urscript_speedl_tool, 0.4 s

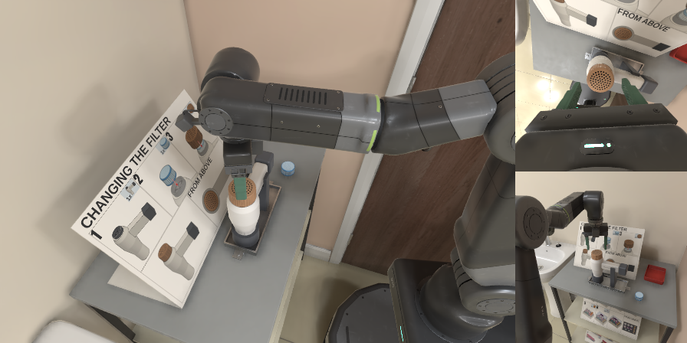R -42 486 416, 0 100 0, -6 0 100, 76. Base. Camera 1558, -1 75 66, 100 2 0

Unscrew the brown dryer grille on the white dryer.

speedl(in_tool([-0.006, -0.006, 0.077, 0.00, 0.00, 0.06]), a=5)
rq_move(79)
set_base([0.000, 0.000, 0.000])
